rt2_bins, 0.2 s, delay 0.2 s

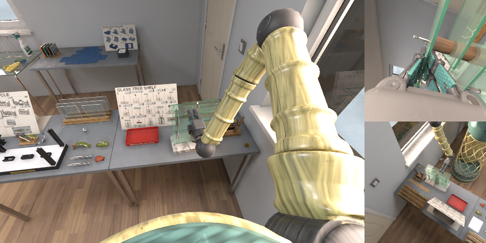R 715 -335 300, 98 -18 2, 2 0 -100, 6. Base. Head -23 45. Camera 126 -32 892, 65 -27 -71, -38 -92 0

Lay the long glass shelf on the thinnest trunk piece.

0 128 128 127 129 129 128 200 128 128 128 128 128
